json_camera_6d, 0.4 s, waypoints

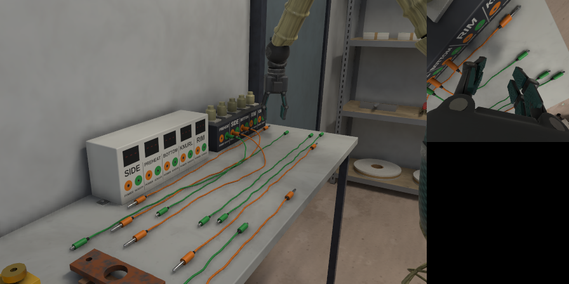R 228 -106 1379, 0 94 34, 100 0 0, 56. Camera 433, -1 -95 -32
{"arm": {"position": [0.228, -0.106, 1.379], "rotation": [-0.002, -0.338, 0.941, 1.000, 0.002, 0.003], "gripper": 0.056}}

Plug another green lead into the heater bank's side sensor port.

{"arm": {"position": [0.268, -0.110, 1.400], "rotation": [0.461, -0.310, 0.831, 0.887, 0.153, -0.435], "gripper": 0.056}}
